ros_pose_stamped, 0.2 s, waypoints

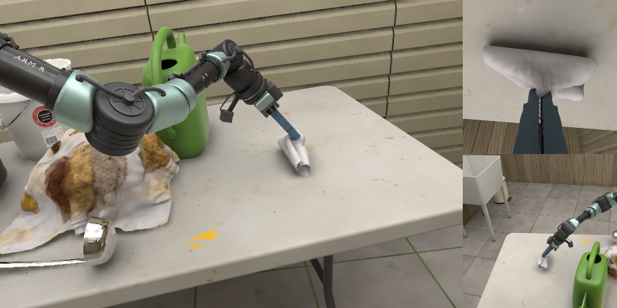R 568 -316 71, 37 -45 -82, 77 64 0, 2. Camera -149 -588 444, 75 47 -47, 47 -87 -12
pose: {position: {x: 0.5676, y: -0.3162, z: 0.0715}, orientation: {x: 0.406, y: 0.862, z: -0.129, w: 0.275}}
gripper: {position: 0.0016}

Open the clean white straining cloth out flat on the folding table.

pose: {position: {x: 0.5564, y: -0.3091, z: 0.0806}, orientation: {x: 0.408, y: 0.881, z: -0.098, w: 0.219}}
gripper: {position: 0.0012}
